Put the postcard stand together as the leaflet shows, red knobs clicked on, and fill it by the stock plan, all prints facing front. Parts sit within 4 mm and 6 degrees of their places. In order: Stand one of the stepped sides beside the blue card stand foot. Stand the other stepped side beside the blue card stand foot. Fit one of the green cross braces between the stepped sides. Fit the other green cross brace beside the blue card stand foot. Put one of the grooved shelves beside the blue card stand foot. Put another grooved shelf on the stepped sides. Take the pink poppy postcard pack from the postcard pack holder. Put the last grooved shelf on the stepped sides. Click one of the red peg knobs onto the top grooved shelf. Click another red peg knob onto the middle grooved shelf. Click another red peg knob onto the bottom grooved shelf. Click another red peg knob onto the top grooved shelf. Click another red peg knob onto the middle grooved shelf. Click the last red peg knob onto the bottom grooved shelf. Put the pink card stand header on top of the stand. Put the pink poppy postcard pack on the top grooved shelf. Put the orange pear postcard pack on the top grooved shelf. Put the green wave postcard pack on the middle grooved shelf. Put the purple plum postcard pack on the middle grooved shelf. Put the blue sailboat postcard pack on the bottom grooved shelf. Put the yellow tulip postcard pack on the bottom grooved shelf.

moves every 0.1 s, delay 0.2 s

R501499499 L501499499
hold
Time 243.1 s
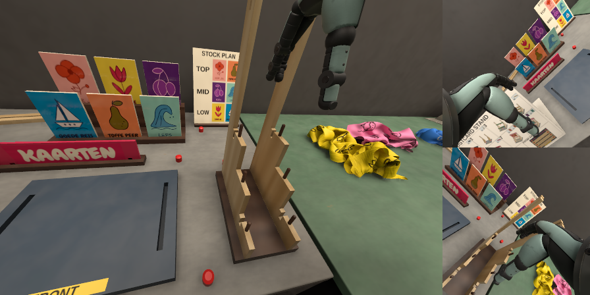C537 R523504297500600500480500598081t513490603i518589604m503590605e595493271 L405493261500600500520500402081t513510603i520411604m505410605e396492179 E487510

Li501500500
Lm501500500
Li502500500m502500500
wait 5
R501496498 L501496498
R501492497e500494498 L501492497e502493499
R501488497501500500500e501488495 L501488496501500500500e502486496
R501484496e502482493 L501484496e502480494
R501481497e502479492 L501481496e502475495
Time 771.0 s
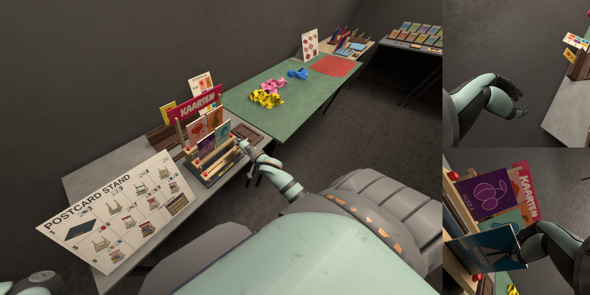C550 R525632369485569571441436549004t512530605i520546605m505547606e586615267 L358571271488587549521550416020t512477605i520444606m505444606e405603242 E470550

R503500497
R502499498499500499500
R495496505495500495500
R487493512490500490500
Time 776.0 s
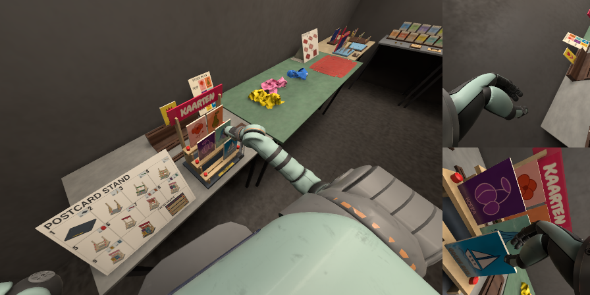C550 R513622377507588547424474559023t512521605i517557605m504556606e582610298 L358571271488587549521550416020t512477605i520444606m505444606e406603242 E470550

R518466498494511507500
R525461499493513507500
R526457501493514507500
R524455504492515506500
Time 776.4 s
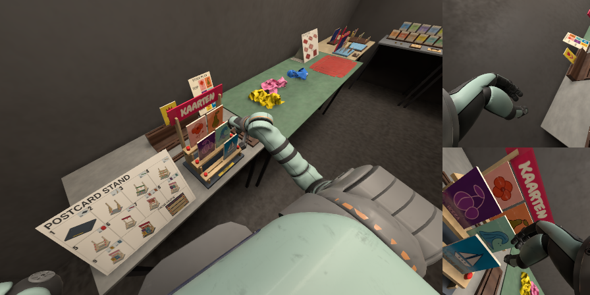C550 R520608376505592538436473572024t512521605i517557605m504557606e582608301 L358571271488587549521550416020t512477605i520444606m505444606e406603242 E470550

R519452508492514504500
R514451512493513503500
R512453515494511502500
R511457517495510500500
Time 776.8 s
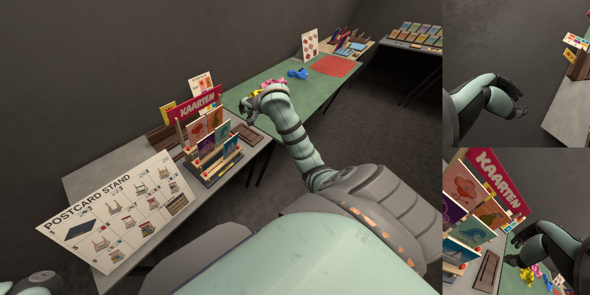C550 R529588379504596526455479587024t512521605i517557605m504557606e579600315 L358571271488587549521550416020t512477605i520444606m505444606e405603242 E470550

R510467515496508499500
R508478510498506498500
R505488505
R501495500500501500500
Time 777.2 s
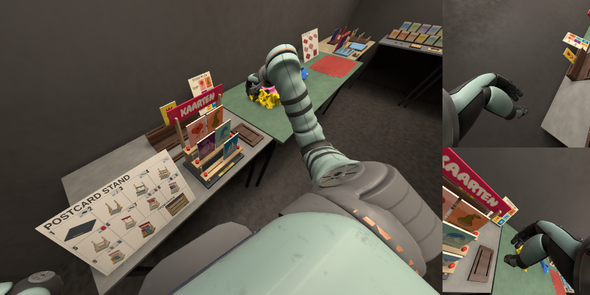C550 R533573385508598519466485593024t512521605i517557605m504557606e578588326 L359571271488587549521550416020t512477605i520444606m505444606e406603241 E470550

hold
R500499499
hold
B500496506
B501490516
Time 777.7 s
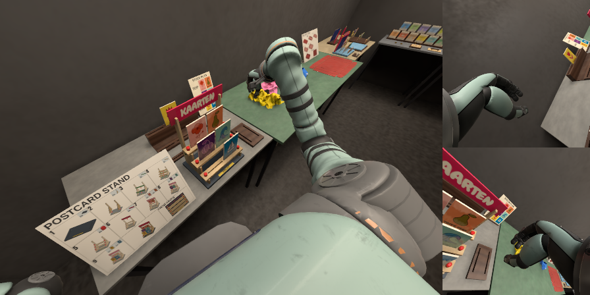C550 R533573386508598519467485593024t512521605i517557605m504557606e578587327 L358571271488587549521550416020t512477605i520444606m505444606e405603242 E470550

B502483527
B502477538
B503471548
B504465556
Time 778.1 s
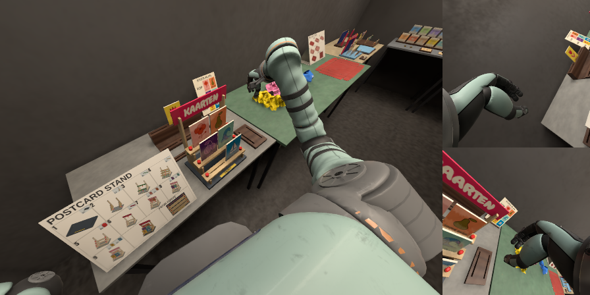C550 R534572386508598519467485593024t512521605i517557605m504557606e579587330 L359572271488586549521550416020t512477605i520444606m505444606e408603242 E470550

B505461563
B506458569
B507456572
B507454575
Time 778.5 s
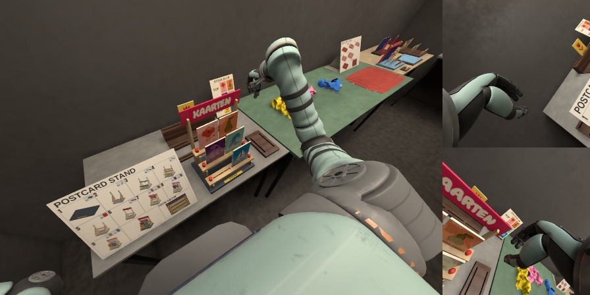C550 R533573386508598519467485593024t512521605i517557605m504557606e577587331 L358571271488586549521550416020t512477605i520444606m505444606e407603241 E470550

B506454576
B506455576
B507456573
B506458568
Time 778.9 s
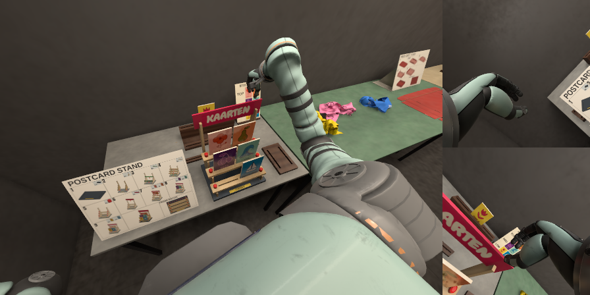C550 R533573386508598519467485593024t512521605i517557605m504557606e577587331 L358571271488587549521550416020t512477605i520444606m505444606e407603240 E470550

B505462562
B504467555
B503472546
B502478536
